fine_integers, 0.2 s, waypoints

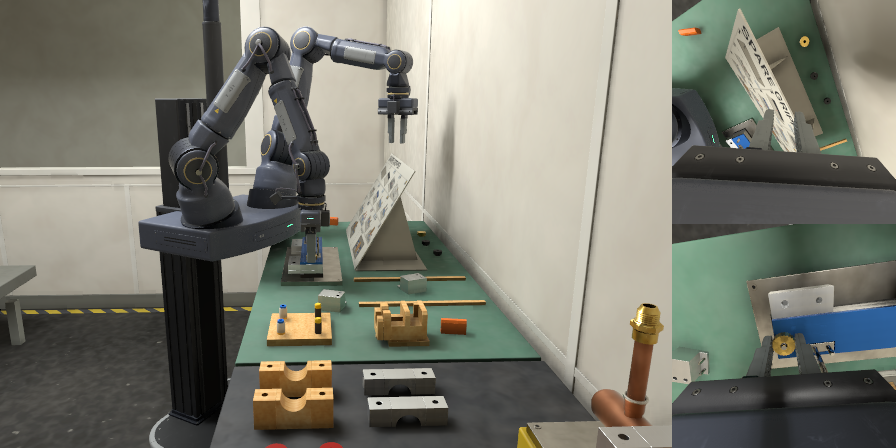R 372 -139 65, 0 -1 -100, -47 88 -1, 27. L 418 295 322, 0 0 -100, 100 -1 0, 25. Base. Camera 1016 -1212 449, -46 86 -24, 88 47 0
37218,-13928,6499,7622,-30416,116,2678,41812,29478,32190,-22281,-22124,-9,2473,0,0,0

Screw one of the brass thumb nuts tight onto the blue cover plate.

37208,-13916,6500,7601,-30410,46,4178,41765,29482,32099,-22290,-22135,-6,2473,5,30,-10
